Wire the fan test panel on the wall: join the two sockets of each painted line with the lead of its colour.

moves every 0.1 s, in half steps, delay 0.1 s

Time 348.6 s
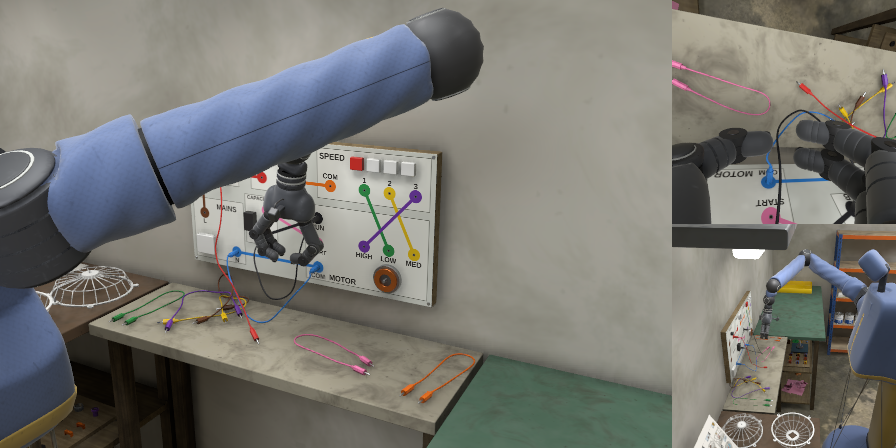C517 R471623589491599514409486539020t500478658i515521660m485521660e530508487

R496496496482496490500
hold
R500496498498500498500
hold
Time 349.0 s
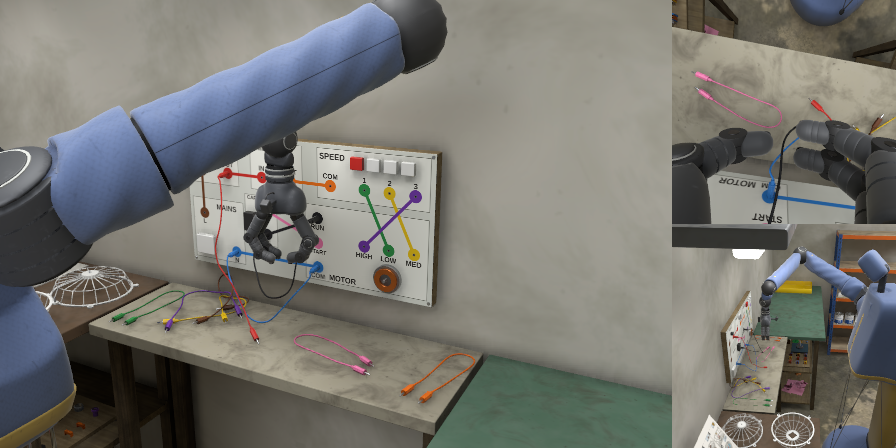C517 R470623587499600500407499537020t500478658i515521660m485521660e523502498

hold
hold
hold
hold
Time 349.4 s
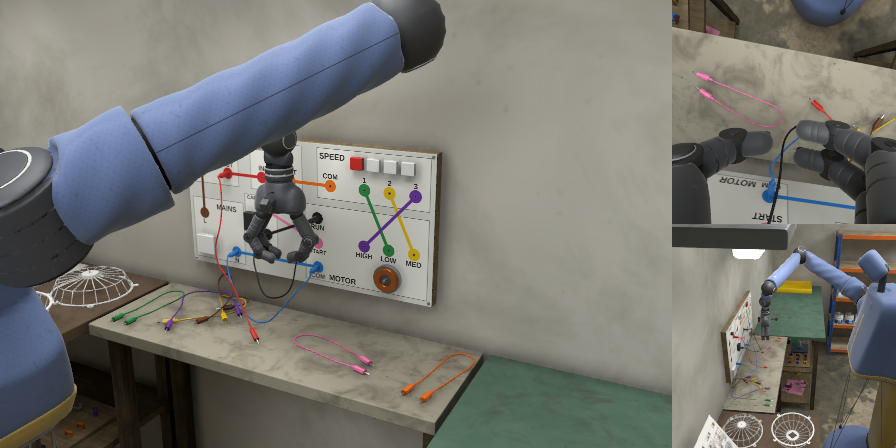C517 R470623587500600500407500537020t500478658i515521660m485521660e522502499

hold
R492494494500486500500
R486488488500470500500
R480482482500454500500
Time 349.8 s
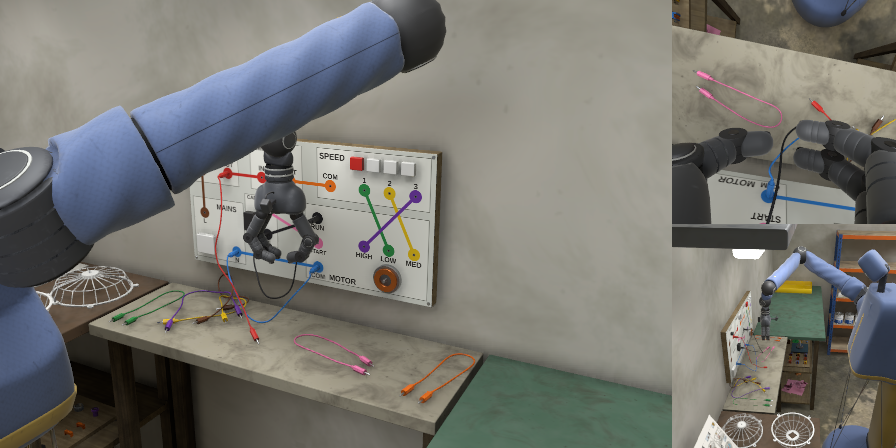C517 R470623587500600500406500533020t500478658i515521660m485521660e522502499

R474478476500438500500e496480488
R469472469500422500500e492468484
R465468465500408500500e490466484
R467474469498402500500e490472490
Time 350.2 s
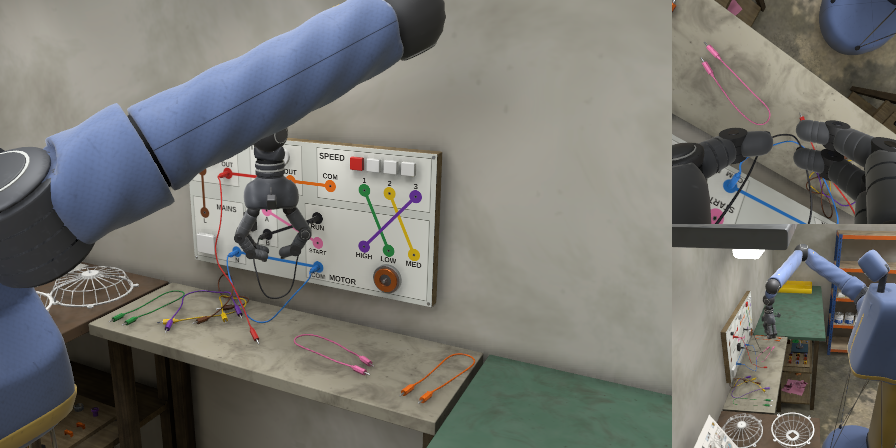C517 R464618581500600500402500478020t500478658i515521660m485521660e520494495

R470486479498402500500e490480496
R474500492500402500500e490486504
R478510498500402500500e490492512
R480516504498402500500e488494518
